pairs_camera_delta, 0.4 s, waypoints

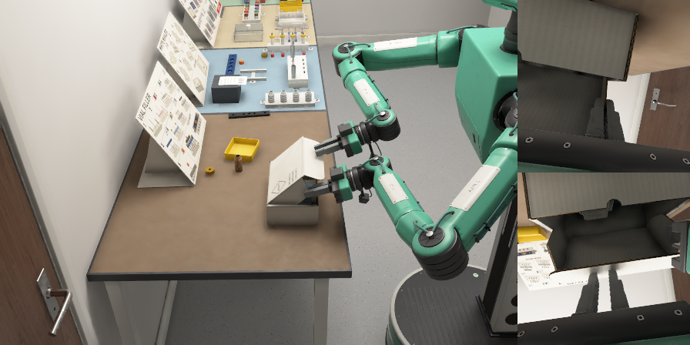R 180 -67 1643, -92 34 21, 3 60 -80, 15. L 142 56 1571, -93 27 24, -3 60 -80, 2. Base. Camera 1075, -5 -81 -58

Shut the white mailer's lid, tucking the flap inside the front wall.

R: position x=+0 y=+6 z=+3 rotation rx=+0.0 ry=+1.1 rz=+1.0 | L: position x=+0 y=+0 z=+0 rotation rx=+0.1 ry=-0.3 rz=+0.2 grip=-2 | base forward=+0 left=+0 turn_left=+0.0
